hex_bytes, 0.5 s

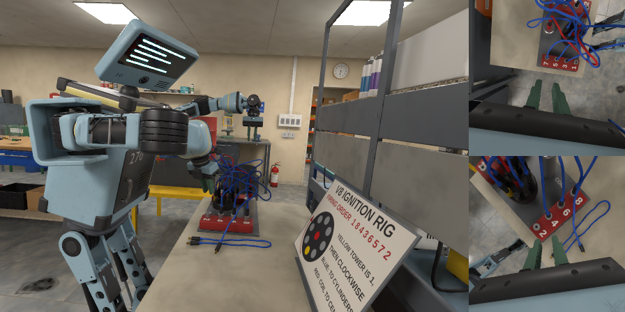R -85 277 849, 21 93 30, 83 -1 -56, 21. L 101 104 1251, -3 96 -26, -99 1 14, 21. Base. Camera 455, 1 16 99, 100 -5 0

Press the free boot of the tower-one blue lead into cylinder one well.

6DD98C8ED8393D465DCE7800800800800800800CE6800800800
